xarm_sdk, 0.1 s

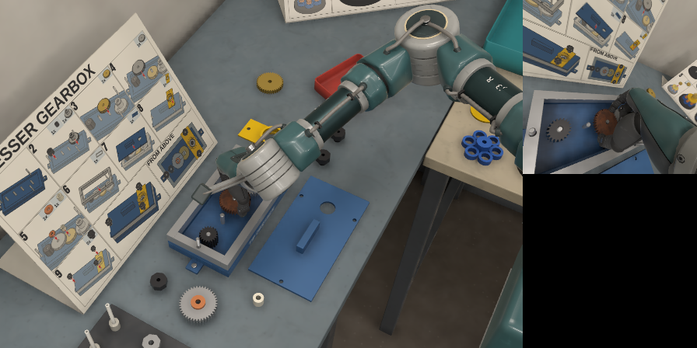R 567 -111 42, 0 -1 -100, 82 -57 1, 31, tips 15 15 124, 15 77 125, 6 45 62, -10 42 56, -22 42 51. Base. Camera 171 486 1043, 30 -53 -79, -87 -50 0
arm.set_servo_cartesian([567.3, -111.4, 42.3, 179.6, 0.1, 55.0])
arm.set_gripper_position(275)
arm.move_thumb(15.0, 14.9, 124.3)
arm.move_index(14.8, 76.9, 125.1)
arm.move_middle(6.1, 45.0, 62.4)
arm.move_ring(-9.9, 42.1, 56.0)
arm.move_little(-21.9, 42.0, 50.8)
base.move(0.0, 0.0, 0.0)

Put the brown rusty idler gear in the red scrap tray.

arm.set_servo_cartesian([566.3, -111.1, 63.9, 179.6, 0.1, 55.0])
arm.set_gripper_position(140)
arm.move_thumb(15.4, 25.9, 123.1)
arm.move_index(15.9, 65.5, 123.3)
arm.move_ring(-10.4, 41.6, 56.7)
arm.move_little(-21.4, 41.6, 51.0)
